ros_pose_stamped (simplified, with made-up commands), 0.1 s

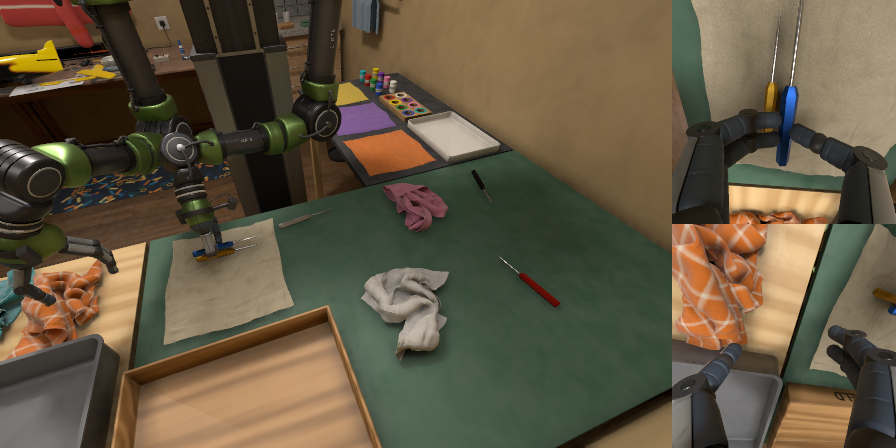R 399 -380 132, -3 8 -100, -41 91 9, 95, tips 0 -56 146, 12 55 147, -12 55 146. L 305 -152 52, 0 0 -100, 99 11 0, 8, tips 0 14 129, 12 -11 131, -12 -11 131. Base. Camera 857 31 600, -70 15 -70, 25 97 -4
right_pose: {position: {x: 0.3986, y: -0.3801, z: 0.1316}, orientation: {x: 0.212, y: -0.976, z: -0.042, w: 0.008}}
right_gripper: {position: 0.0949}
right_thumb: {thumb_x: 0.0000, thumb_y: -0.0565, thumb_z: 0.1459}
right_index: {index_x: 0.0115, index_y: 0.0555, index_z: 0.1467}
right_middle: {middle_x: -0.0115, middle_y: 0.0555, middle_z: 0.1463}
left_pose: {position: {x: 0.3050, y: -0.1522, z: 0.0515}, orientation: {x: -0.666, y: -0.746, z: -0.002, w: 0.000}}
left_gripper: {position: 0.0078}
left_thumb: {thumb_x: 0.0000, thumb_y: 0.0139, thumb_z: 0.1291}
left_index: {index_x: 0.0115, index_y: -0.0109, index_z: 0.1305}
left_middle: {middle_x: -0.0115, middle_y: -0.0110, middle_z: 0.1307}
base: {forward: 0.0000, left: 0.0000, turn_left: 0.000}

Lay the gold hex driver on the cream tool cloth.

right_pose: {position: {x: 0.3985, y: -0.3791, z: 0.1317}, orientation: {x: 0.212, y: -0.976, z: -0.042, w: 0.008}}
right_gripper: {position: 0.0948}
right_thumb: {thumb_x: 0.0000, thumb_y: -0.0564, thumb_z: 0.1459}
right_index: {index_x: 0.0115, index_y: 0.0554, index_z: 0.1468}
right_middle: {middle_x: -0.0115, middle_y: 0.0551, middle_z: 0.1463}
left_pose: {position: {x: 0.3057, y: -0.1499, z: 0.0514}, orientation: {x: -0.666, y: -0.746, z: -0.002, w: 0.000}}
left_gripper: {position: 0.0000}
left_thumb: {thumb_x: 0.0000, thumb_y: 0.0110, thumb_z: 0.1281}
left_index: {index_x: 0.0115, index_y: -0.0067, index_z: 0.1273}
left_middle: {middle_x: -0.0115, middle_y: -0.0078, middle_z: 0.1286}
